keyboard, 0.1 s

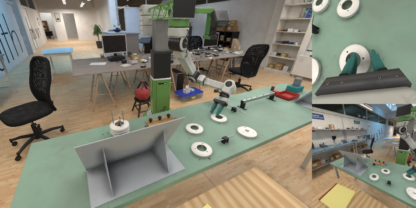R 426 581 1006, -50 76 -42, -52 12 85, 42. Base. Camera 616, 0 45 89, 100 0 0

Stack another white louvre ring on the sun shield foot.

> f3
